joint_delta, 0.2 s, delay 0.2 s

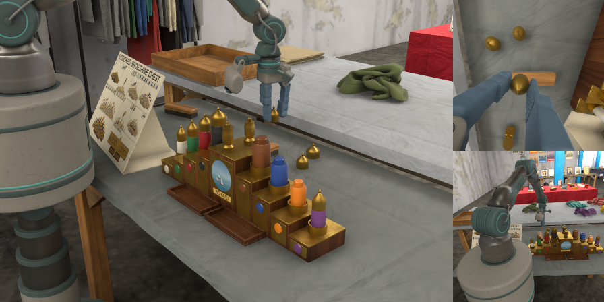R joints 12 58 80 1 42 -103, 665 -132 857, 0 1 -100, -100 0 0, 31. Torso joints 252. Base. Camera -52 -1373 1340, 39 84 -38, 90 -43 -3

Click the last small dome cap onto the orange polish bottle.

R598473494494535406490 B500500500
